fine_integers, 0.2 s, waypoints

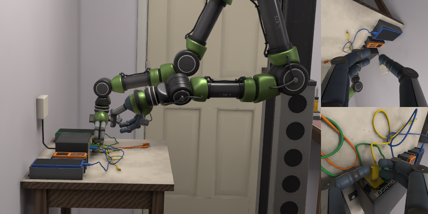R 561 -158 855, 2 63 -78, -8 77 63, 16, tips 0 -17 129, 12 15 130, -12 17 131. L 467 181 1012, 57 -44 -70, 81 45 37, 17, tips 0 17 146, 12 -16 147, -12 -17 147. Base. Camera 393 1727 1347, -4 -98 -17, -100 3 3
56134,-15842,85453,-1111,29165,10339,1574,0,-1686,12905,1152,1488,13029,-1151,1708,13103,46712,18092,101208,13306,19272,-561,1694,0,1749,14551,1151,-1649,14658,-1151,-1661,14659,0,0,0

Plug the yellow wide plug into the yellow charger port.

56165,-15843,85463,-1199,29157,10317,1980,0,-1905,12901,1151,1769,13027,-1151,1816,13103,46722,18112,101184,13361,19164,-657,1657,0,1757,14547,1151,-1661,14654,-1152,-1673,14655,-5,-94,-2
